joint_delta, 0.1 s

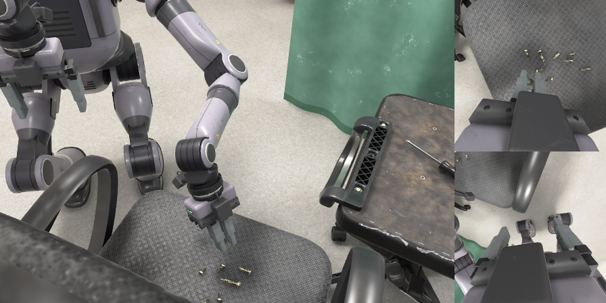R joints 108 -3 -87 75 -73 96 -100, 398 65 782, 0 0 -100, 0 -100 0, 94. L joints 44 37 -42 79 31 -80 53, 581 353 526, 39 20 -90, 47 -88 1, 16. Torso joints 80. Camera 974 285 1224, -67 12 -73, 18 98 0

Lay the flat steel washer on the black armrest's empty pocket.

L497557535551535462493497
